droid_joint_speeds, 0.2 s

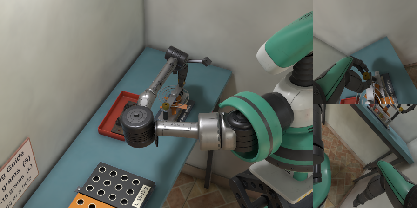R joints -41 44 3 136 43 -44 -23, 262 -200 693, 0 0 -100, 70 71 0, 96, tips 15 -12 123, 21 106 124, 4 106 125, -12 107 122, -28 104 102. L joints 90 53 -83 114 71 -58 22, 506 83 916, 0 1 -100, -74 67 1, 25, tips 15 -28 124, 24 -68 125, 6 -67 125, -9 -41 59, -22 -40 54. Torso joints 215. Base. Camera -554 938 2123, 59 -41 -70, -57 -82 0

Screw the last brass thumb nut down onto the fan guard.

[0.00, 0.00, 0.01, 0.00, 0.01, 0.01, -0.01, 0.00, 0.000, 0.000, 0.000, 0.000, 0.000, 0.000, 0.000, 0.000, 0.000, 0.000, 0.000, 0.000, 0.000, 0.000, 0.000, -0.17, -0.35, 0.14, 0.31, -1.32, -1.20, 2.55, 0.75, 0.000, 0.000, 0.000, 0.000, 0.000, 0.000, 0.000, 0.000, 0.000, 0.000, 0.000, 0.006, 0.000, 0.000, 0.000, 0.000, 0.000, 0.000, 0.00]
